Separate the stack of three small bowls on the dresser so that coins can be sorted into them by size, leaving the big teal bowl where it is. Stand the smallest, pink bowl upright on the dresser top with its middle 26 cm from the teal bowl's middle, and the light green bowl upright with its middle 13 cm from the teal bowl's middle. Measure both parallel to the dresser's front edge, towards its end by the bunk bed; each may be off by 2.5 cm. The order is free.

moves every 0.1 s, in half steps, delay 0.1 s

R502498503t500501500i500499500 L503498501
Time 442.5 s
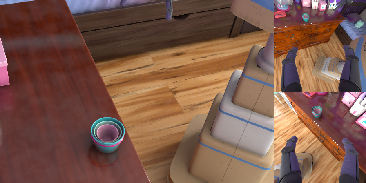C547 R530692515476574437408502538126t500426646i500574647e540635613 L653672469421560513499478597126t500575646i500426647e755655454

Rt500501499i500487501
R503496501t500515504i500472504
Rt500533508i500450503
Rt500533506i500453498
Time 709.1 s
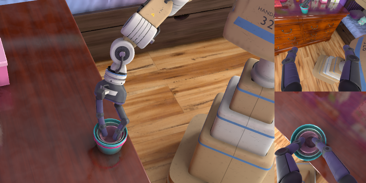C547 R503744438481584450411507545019t500447643i500483646e548681520 L653699469421560513499478597126t500575646i500426647e751686452

Rt500513503
Rt500515503
Rt500515502
Rt500515501
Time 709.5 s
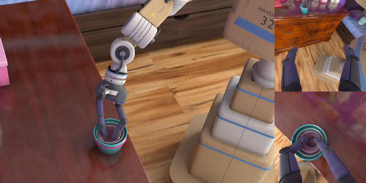C547 R503744438481584450411507545013t500460646i500489649e549681520 L653699469421560513499478597126t500575646i500426647e751686452

Rt500515500
Rt500515499
Rt500510499
hold
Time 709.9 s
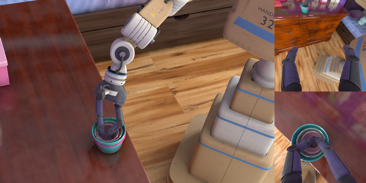C547 R503744438481584450411507545000t500478646i500492650e548681520 L653699469421560513499478597126t500575646i500426647e751686452

R502498508
hold
hold
hold
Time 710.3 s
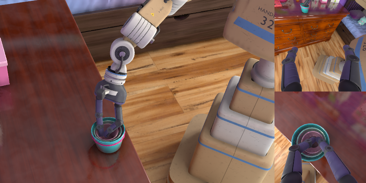C547 R503744438481584450411507545000t500480646i500493651e548681520 L653699469421560513499478597126t500575646i500426647e751686452

R503498505
hold
hold
hold
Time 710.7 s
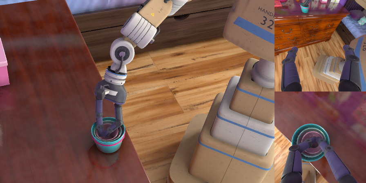C547 R503744438481584450411507545000t500480646i500493651e548681520 L653699469421560513499478597126t500575646i500426647e751686452

hold
hold
hold
hold
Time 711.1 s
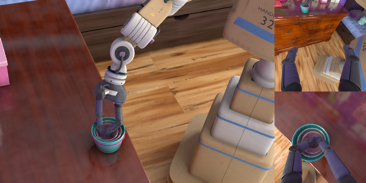C547 R503744438481584450411507545000t500480646i500493651e548681520 L653699469421560513499478597126t500575646i500426647e751686452

hold
hold
hold
hold
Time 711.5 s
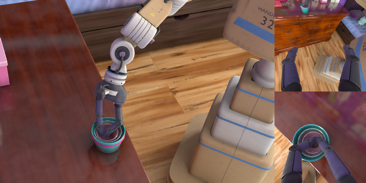C547 R503744438481584450411507545000t500480646i500493651e548681520 L653699469421560513499478597126t500575646i500426647e751686452

hold
R506498506506500510500
R509500504512502521500
R511502503514502524500
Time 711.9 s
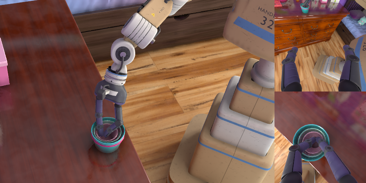C547 R503744438477585453411501545000t500480646i500494651e550680519 L653699469421560513499478597126t500575646i500426647e751686452

R511502503513502522500
R508504505508502514500
R504508507t500501500
hold
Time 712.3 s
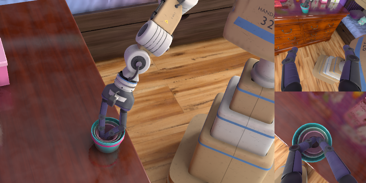C547 R504745438465585460412486546000t500480646i500495652e553681516 L653699469421560513499478597126t500575646i500426647e751686451

Rt500501500
Rt500502500
Rt500503499
Rt500490500
Rt500486500
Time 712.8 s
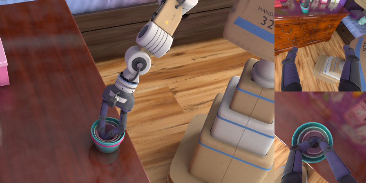C547 R504746438465585460412486546000t500480646i500494651e553681516 L653699469421560513499478597126t500575646i500426647e751686452

R501500506t500486500
Rt500484500
Rt500482500
Rt500479500
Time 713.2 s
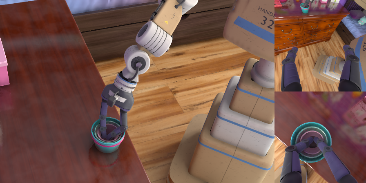C547 R503746438465584459412486546000t500469645i500486648e553681516 L653699469421560513499478597126t500575646i500426647e751686451

Rt500477500
hold
hold
hold
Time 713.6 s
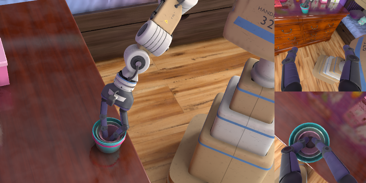C547 R503745439465584459412486546008t500458646i500483646e553681516 L653699469421560513499478597126t500575646i500426647e751686451

hold
R508504502
R508500502
R507500503
hold
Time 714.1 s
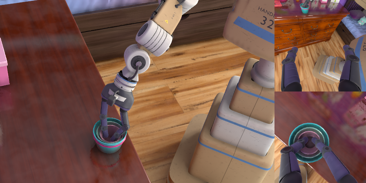C547 R503745438465584459412486546010t500456646i500483646e553680516 L653699469421560513499477597126t500575646i500426647e751686452

hold
R507502503501500502500
hold
hold
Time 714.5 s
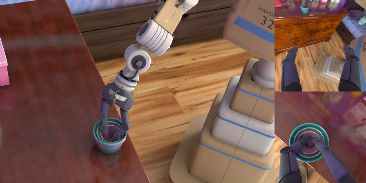C547 R503744438465584460412485546012t500455646i500483646e554680516 L653699469421560513499478597126t500575646i500426647e751686452

R505498504
R505494504
hold
hold
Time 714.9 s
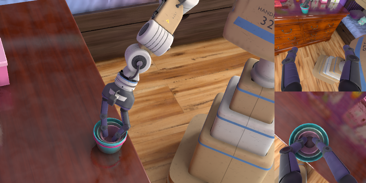C547 R504744438465584460412485546014t500454646i500484647e554680516 L653699469421560513499478597126t500575646i500426647e751686452

Rt500496500
Rt500499500
Rt500501500
R501496506t500501500i500509504
R501492506i500507503
R501492506t500500501i500505502
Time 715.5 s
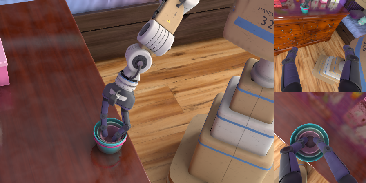C547 R504744438465584460412485546015t500457646i500488649e554680516 L653699469421560513499478597126t500575646i500426647e751686452

R503492505
R504494507t500501501
Rt500502500
Rt500503500
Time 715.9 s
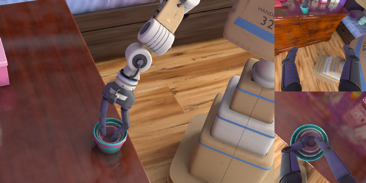C547 R504743438465584460412485546017t500457647i500491650e554679516 L653699469421560513499478597126t500575646i500426647e751686452

R501498506
hold
hold
R504484507
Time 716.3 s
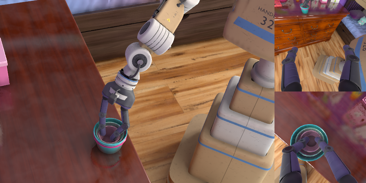C547 R504743438465584460412485546015t500460647i500491650e554679516 L653699469421560513499478597126t500575646i500426647e751686452

R504466507
R503452505
R504450507499500498500
R509464507492506491500
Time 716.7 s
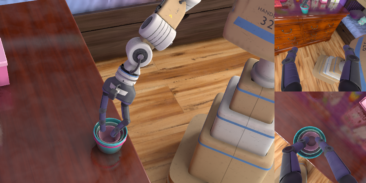C547 R504735438465584460412485546015t500460647i500492650e557676515 L653699469421560513499478597126t500575646i500426647e751686452

R512486504486514480500
R510496506484516477500
R512498504483516475500
R515496505483516475500
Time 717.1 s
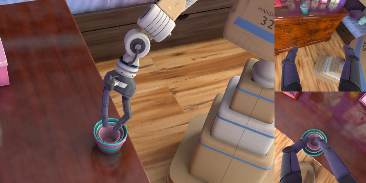C547 R506732437473585454416502555016t500460647i500492650e553674518 L653699469421560513499478597126t500575646i500426647e751686452

R515496505483514475500
R512494504483514475500
R512496504483516475500
R514496503483516475500
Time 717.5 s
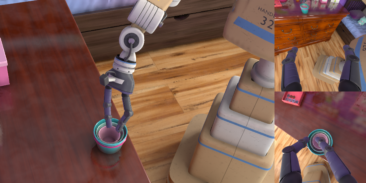C547 R508731437482583446426525563016t500460647i500492650e545675525 L653699469421560513499478597126t500575646i500426647e751686452

R513496502483514475500
R513496502483514475500
R514496503484516477500
R515496502481516476500
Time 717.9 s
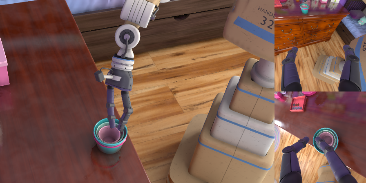C547 R511731436490578438441545566016t500460647i500492650e538678532 L653699469421560513499478597126t500575646i500426647e751686452

R513496502482514478500
R508496502489508486500
R504496502497502495500
hold
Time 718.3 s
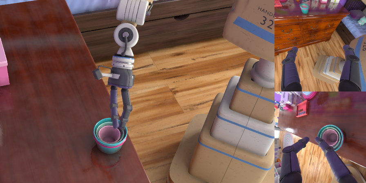C547 R512731436494573432453559566016t500460647i500492650e534681536 L653699469421560513499478597126t500575646i500426647e751686452

hold
hold
hold
R503496501
R502496499
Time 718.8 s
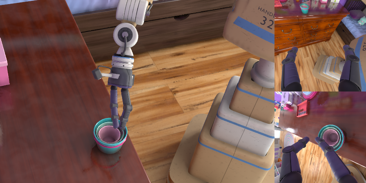C547 R512731436495573432453559566016t500460647i500492650e535681536 L653699469421560513499478597126t500575646i500426647e751686452

hold
hold
hold
Rt500521504i500516505
Rt500544502
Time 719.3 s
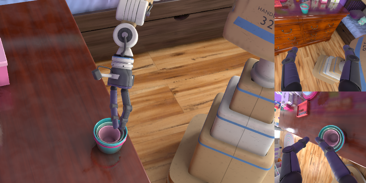C547 R512730436495573432453559566014t500464648i500495651e535681536 L653699469421560513499478597126t500575646i500426647e751686452

Rt500562491i500514504
Rt500560479
Rt500542480
Rt500528483i500495499
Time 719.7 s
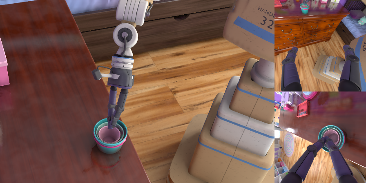C547 R512730436495573432453559566000t500516647i500526658e535681536 L653699469421560513499478597126t500575646i500426647e751686452

Rt500519487i500490499
Rt500514489i500487499
Rt500513489i500486499
Rt500495501i500482499
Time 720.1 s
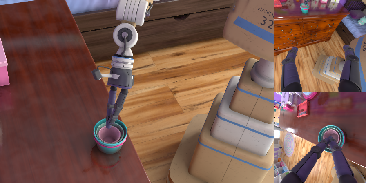C547 R512730436495573432453559566000t500521644i500531658e535681536 L653699469421560513499478597126t500575646i500426647e751686452

Rt500494501i500481499
Rt500495501
Rt500495501
Rt500495501
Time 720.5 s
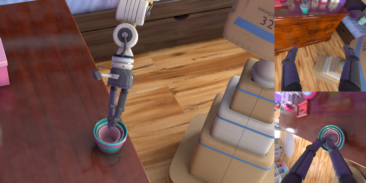C547 R512730436495573432453559566000t500509648i500521658e535681536 L653699469421560513499478597126t500575646i500426647e751686452

Rt500495502i500490498
Rt500495501
Rt500495501
Rt500495501
